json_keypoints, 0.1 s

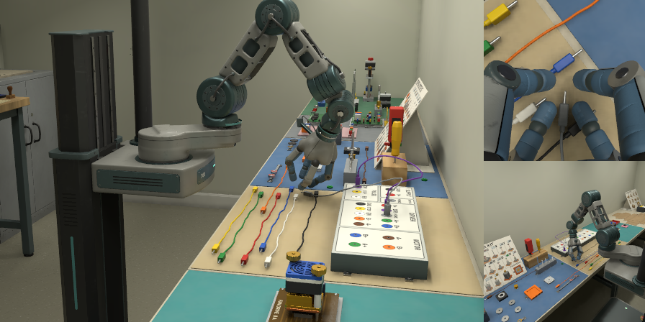R 427 139 45, -39 29 -87, 92 20 -34, 32, tips 0 -26 157, 26 0 158, 0 26 157, -25 0 158. Base. Camera 617 -1551 525, -21 95 -24, 98 22 1
{"arm": {"points": [473.4, 103.9, 150.1, 402.6, 133.6, 54.3, 450.5, 144.0, 36.3], "thumb": [0.0, -25.6, 157.4], "index": [25.7, 0.0, 157.6], "middle": [0.0, 25.6, 157.4], "ring": [-25.5, 0.0, 157.7]}, "base": [0.0, 0.0, 0.000]}

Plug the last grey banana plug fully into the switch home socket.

{"arm": {"points": [468.1, 103.0, 137.8, 399.5, 137.1, 41.8, 447.9, 144.4, 23.9], "thumb": [0.0, -26.1, 157.4], "index": [26.3, 0.0, 157.6], "middle": [0.0, 25.9, 157.3], "ring": [-25.8, 0.0, 157.8]}}
